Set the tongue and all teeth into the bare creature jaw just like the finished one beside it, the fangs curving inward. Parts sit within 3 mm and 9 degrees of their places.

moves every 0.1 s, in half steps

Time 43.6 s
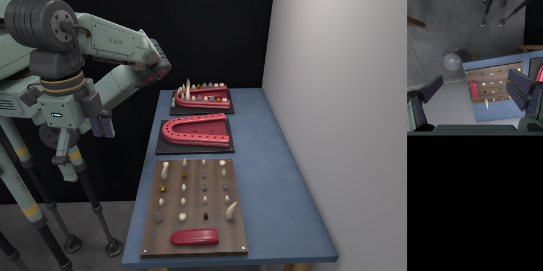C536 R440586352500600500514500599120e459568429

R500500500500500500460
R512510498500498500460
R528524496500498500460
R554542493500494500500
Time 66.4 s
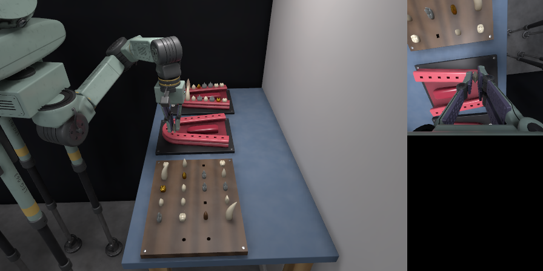C536 R470623437501600500401501511010e416588505

R459502598500506502500e394502532
R466502581502504502500e410496519
R475508558502504502500e430490508
R483510538e452492504
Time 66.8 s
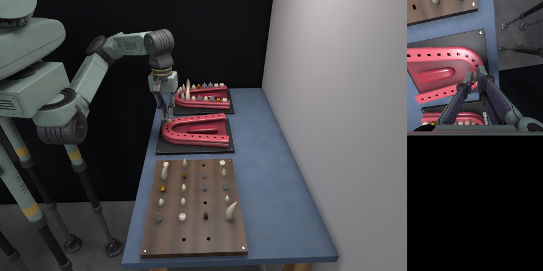C536 R463624454500600500401500515010e396588510

R494508520e478500503
R499504506e496502501
hold
hold
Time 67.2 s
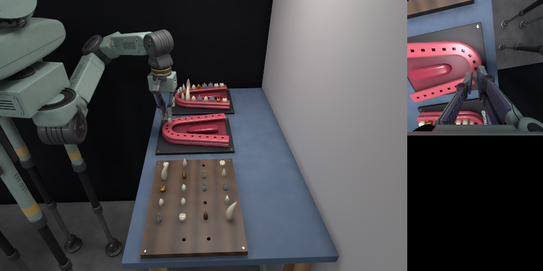C536 R462625456500600500401500515010e394587510

hold
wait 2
R498514500
R498528500500502498500
R498532500
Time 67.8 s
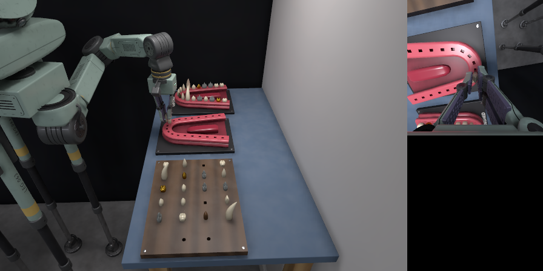C536 R462628456500600500401500516010e393589511

R500526500
R500522500
R500518500
R500510502
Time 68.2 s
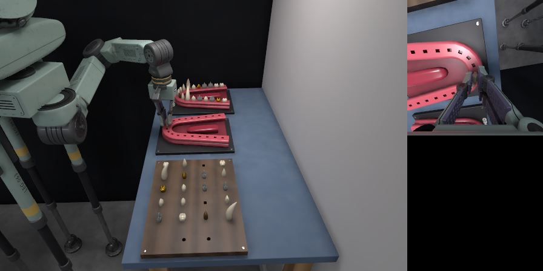C536 R462632456501600500401501516010e393592512

R500504500
hold
hold
R500506500
R500512500
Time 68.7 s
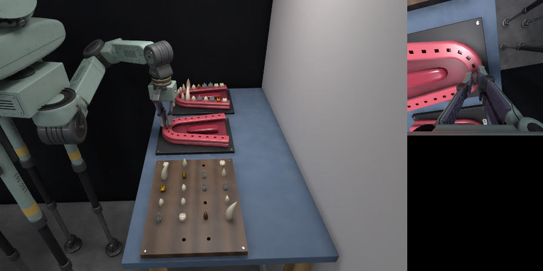C536 R462633456501600500401501516010e393592512

R500512500
R500508500500500500520
hold
hold
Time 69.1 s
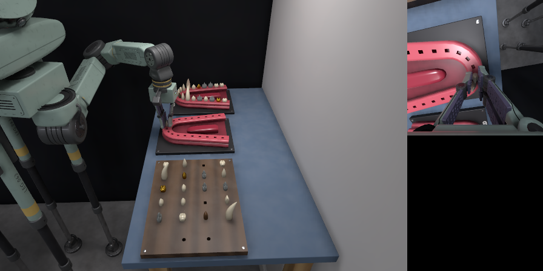C536 R462635456500600500401500516014e393593512

hold
hold
hold
R500498500
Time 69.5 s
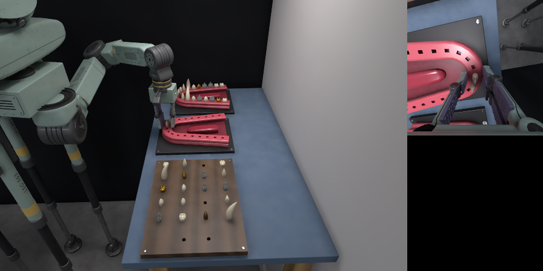C536 R462635456501600500401500516030e393593512

R500490500
R500480500
R500464500
R502454498
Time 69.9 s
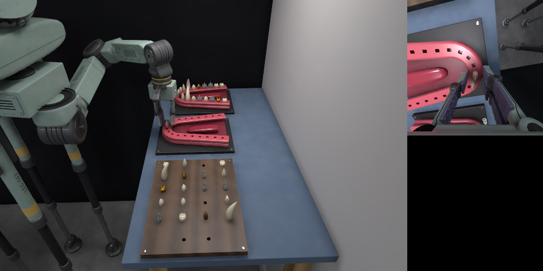C536 R462631456501600500401501516030e393591511

R511460483500498500500
R523470463500496500500
R541486434500496500500
R555494411500494500500
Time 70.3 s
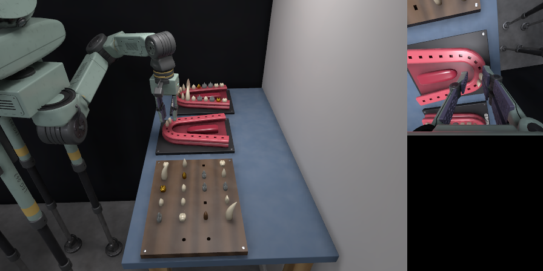C536 R466625449501600500401501514030e401585508

R562500397500492500500e618482457
R565500390500492500500e624488448
R567502388498494500500
R568500386498492498500e618498430
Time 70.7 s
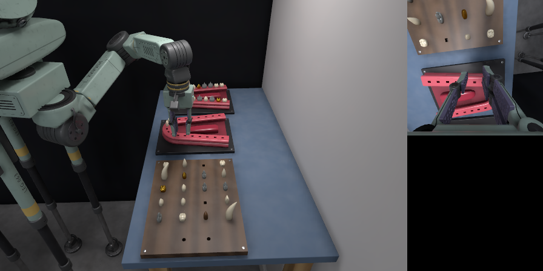C536 R480625427500600500400500509030e425580497

R567500388500492498500e611506426
R567502390500492498500
R567502390500492498500
R569502388498492498500
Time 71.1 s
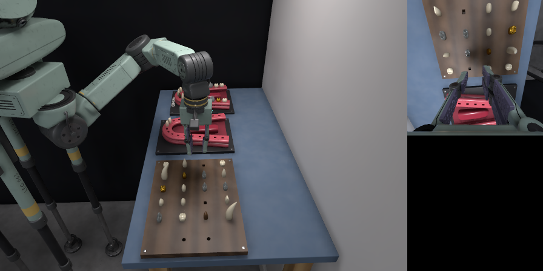C536 R493624404500600501400500504030e446580479

R570512385498494498500
R567524392500494498500
R559534402500494498500
R550538418500494498500
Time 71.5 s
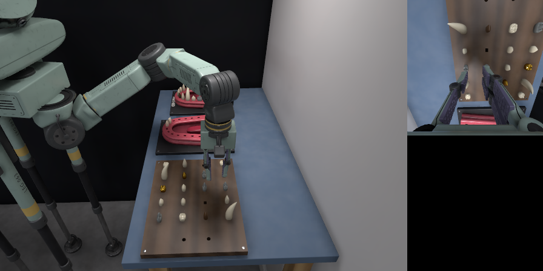C536 R506628382499600500400499499030e460581458

R537532441
R525522462498496498500
R513512483
hold
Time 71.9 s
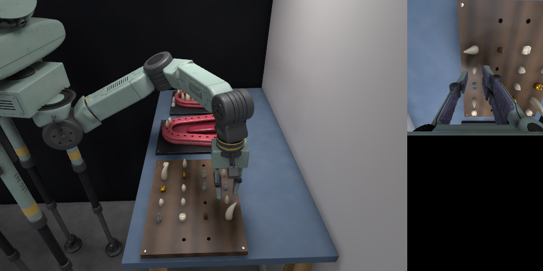C536 R512633373500600500400500496030e465584449

hold
hold
hold
hold
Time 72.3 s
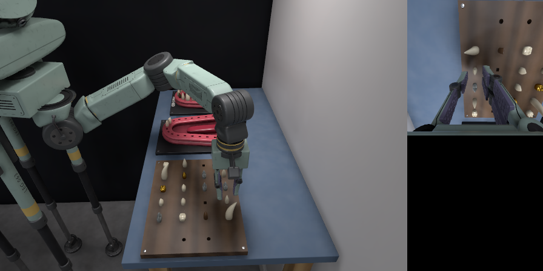C536 R512633373500600499400500496030e465584449

R500516500
R500534502
R500542502
R500534500
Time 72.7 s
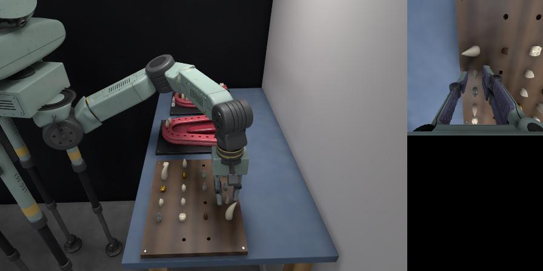C536 R512640373500600500400500496030e465586450

R500522500
R500514500500500500470
hold
hold
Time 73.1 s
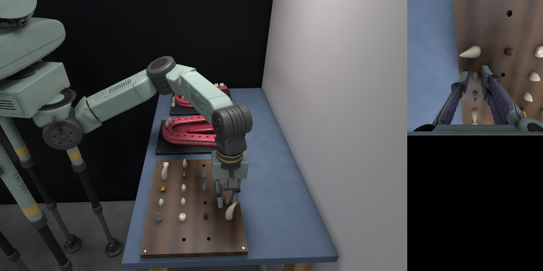C536 R512642373500600500400500496022e466587451

hold
hold
hold
hold
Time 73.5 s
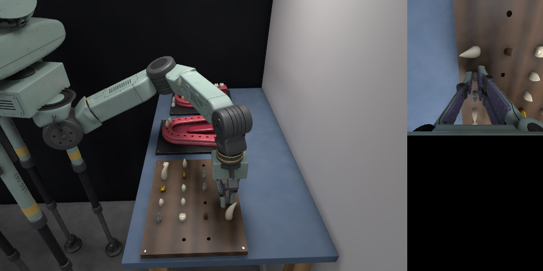C536 R512642373500600500400500496010e466587451

hold
R500498500
R500484500
R498464502
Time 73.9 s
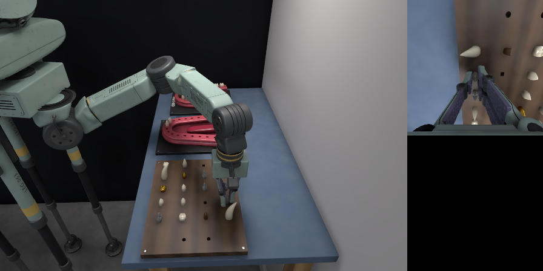C536 R512640373500600500400500496010e466587451

R489436517
R477420535502498500500
R460424562500496500500e468476554
R448448582500494502500e465498579
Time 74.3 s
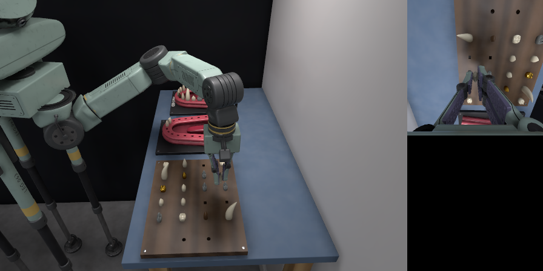C536 R506625382501600500400501495010e461581456

R439474601500492502500e455506597
R434490606500492502500
R432500606500492502500
R434502606500492502500
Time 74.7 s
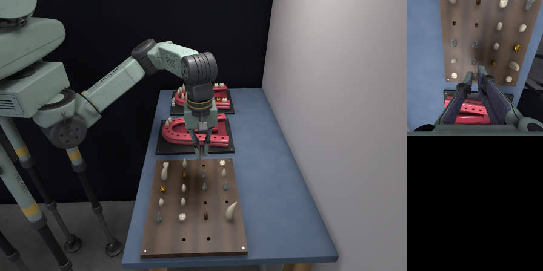C536 R493623403501600499401501489010e449582477

R432502606501492504500
R432502606500494502500
R433502608502494502500e400506578
R432502606502492502500e394506571
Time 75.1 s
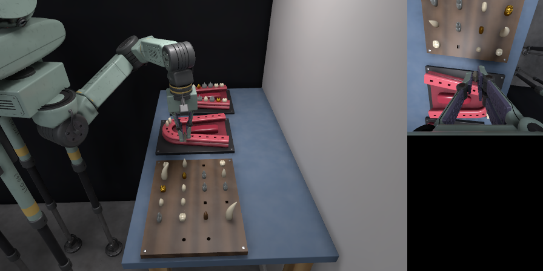C536 R479623425501600500401501484010e431584495

R432500606500492502500e391516566
R433500602500492502500
R442502592501494504500e401520543
R449502580500494502500e408514531
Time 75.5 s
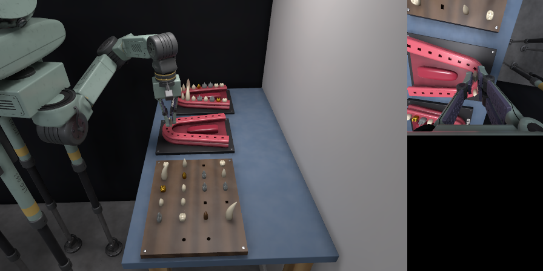C536 R467623445500600500402500479010e409588507

R465508556500496502500e434508518
R477512537e449496509
R489510517
hold
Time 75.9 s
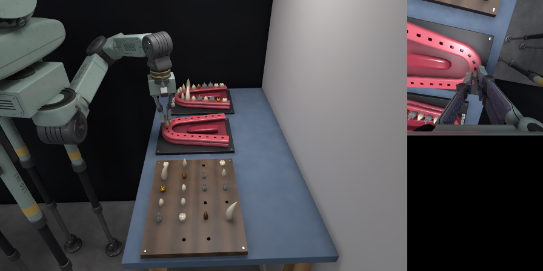C536 R462625451500600500402500478010e398588510

hold
hold
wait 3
R500514502500502498500
R498526502500504498500
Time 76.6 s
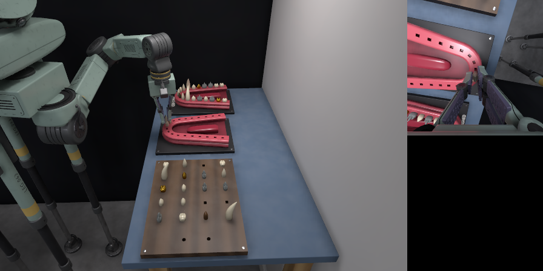C536 R462627452501600500402501479010e398589510

R498532502
R498528502500502500500
R500522500
R500518500
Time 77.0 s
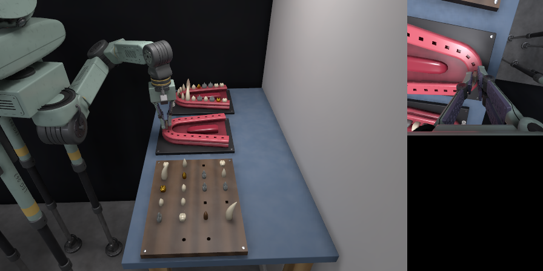C536 R462632452501600500402501480010e397592511

R500510500
hold
hold
R500506500
R500512500
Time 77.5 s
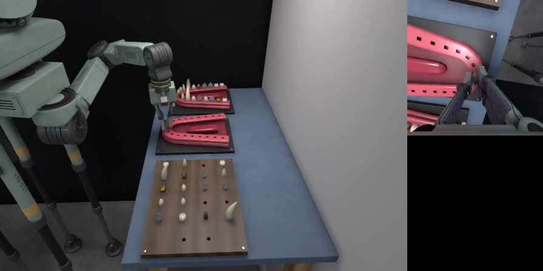C536 R462633452501600500402501480010e397593512

R500512500
R500508500500500500520
hold
hold
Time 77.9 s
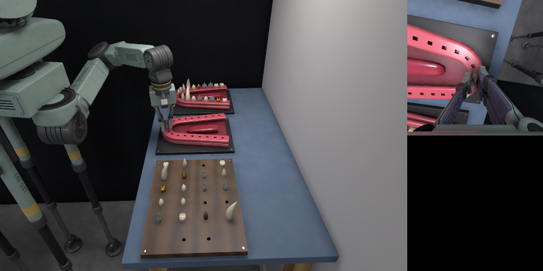C536 R462635452501600500402501480016e397594512

hold
hold
hold
R500498500
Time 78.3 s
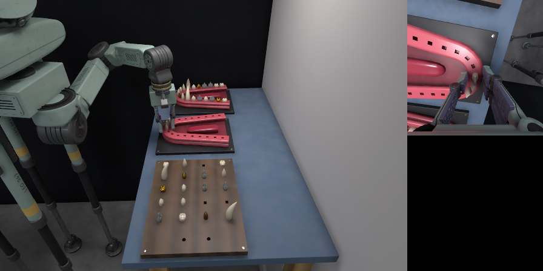C536 R462635452501600500402501480030e397594512

R500490500
R500480500
R500466500
R502454498
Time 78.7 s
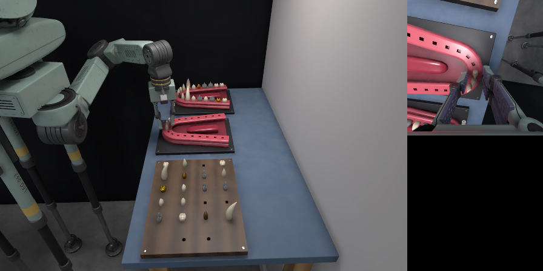C536 R462630452501600500402501480030e397592511

R508458480
R516472458500502500500
R528486427500504500500
R537494404500506500500
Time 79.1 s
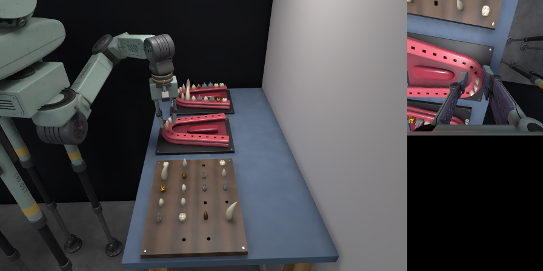C536 R466624441501600500402501482030e405586508

R545500384500506500500
R548500378500506500500e616474439
R550500375500506500500e624490429
R548502378498506500500e613492423
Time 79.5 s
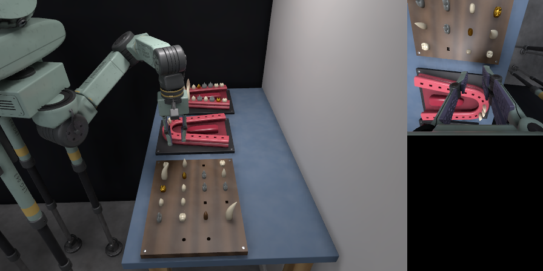C536 R476624416500600501401500486030e428580495

R546500380498506498500e612508418
R548500378498508498500e608514408
R548502376500508498500e594506401
R548504376500506500500
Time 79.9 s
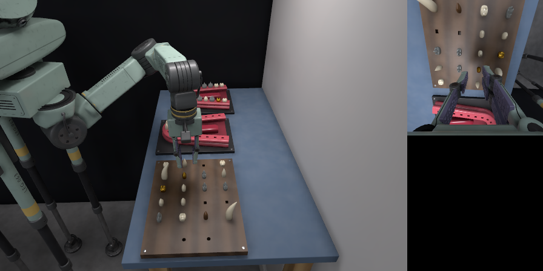C536 R485625391500600501400500491030e450581476

R548510378500506498500
R548524380498506498500
R543534393498506498500
R535538411498506498500
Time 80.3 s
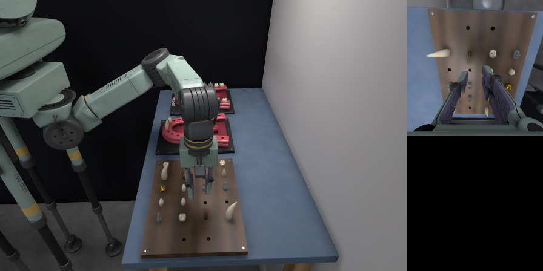C536 R494629368499600500400499495030e462582453

R525532435
R518522457
R510510481
hold
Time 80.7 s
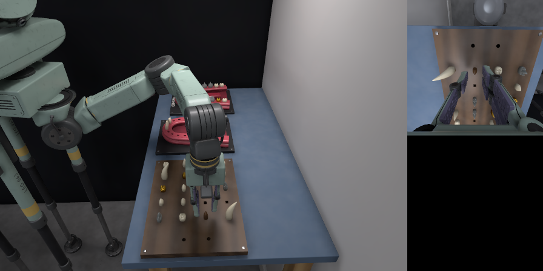C536 R497633360500600500400500496030e466584444

R502502502500500500500
hold
hold
hold
R500516500
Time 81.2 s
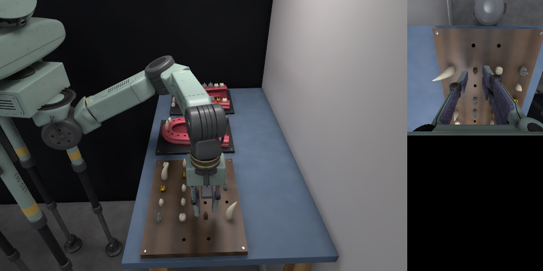C536 R497633360500600500400500496030e466584444

R500532500
R500540500
R500534500
R500524500
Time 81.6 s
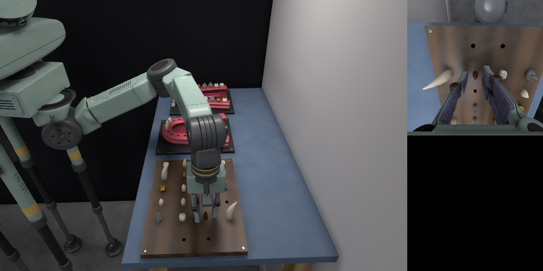C536 R497640360500600500400500496030e467587445

R500514500500500500470
R500506500
hold
hold
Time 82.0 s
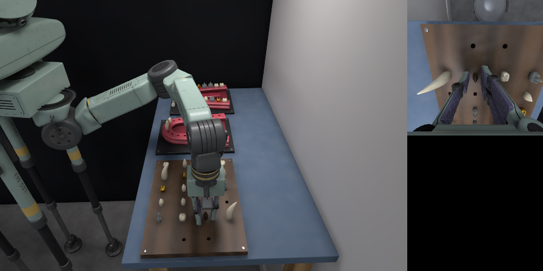C536 R497642360500600500400500496020e468588445

hold
hold
hold
hold
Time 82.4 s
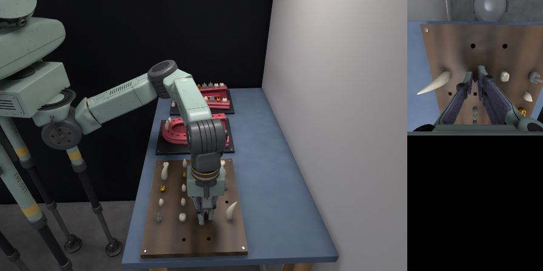C536 R497642360500600500400500496010e468588445

R500498500
R500484500
R499464504
R492436520500498500500
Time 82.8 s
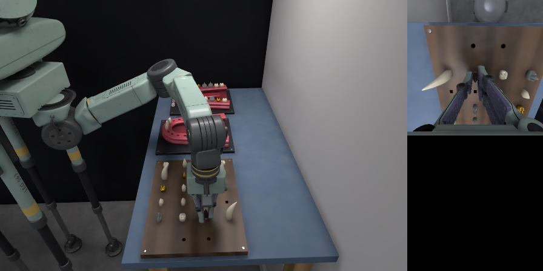C536 R497639360500600500400500496010e467587445

R486418540500492500500
R473426569500486500500
R464446591500482500500
R457474609500480502500
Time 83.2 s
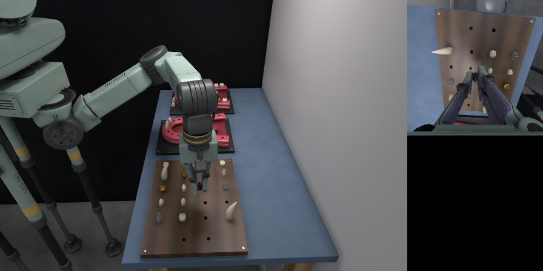C536 R492624373501600499401501488010e460579456

R457490615500478502500
R457502617502478502500
R455502616502478502500
R453502618500478502500
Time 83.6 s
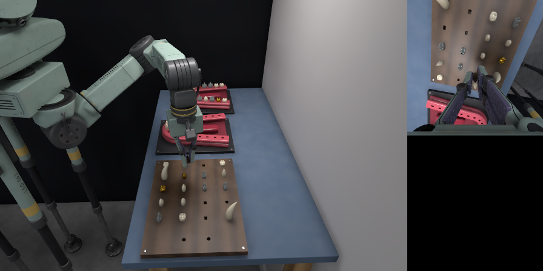C536 R484623396501600500404501473010e447579478

R453502618500478502500
R455502618500478502500
R455502620500476502500
R455502618500476502500
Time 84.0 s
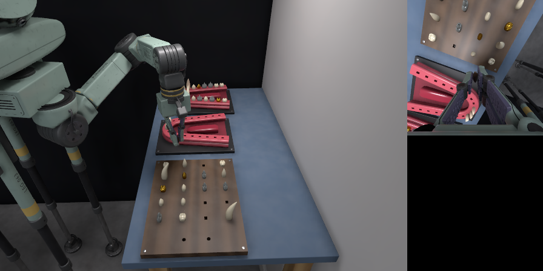C536 R474623420501600499409501458010e428582496

R457502615502478502500
R458500605502480502500
R467502585500484502500
R476508562500488502500
